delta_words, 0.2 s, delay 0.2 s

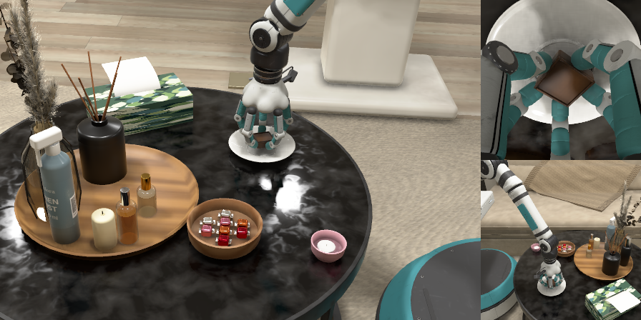R 80 727 1129, -1 100 1, -4 1 -100, 37, tips 0 -26 146, 28 -9 147, 17 22 146, -16 21 146, -25 -7 146. Camera 762, 3 57 82, 100 -4 0

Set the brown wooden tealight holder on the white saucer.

R left 3 down 10 near 1 close 15t500509496i486504494m492490495r509497497l510495497
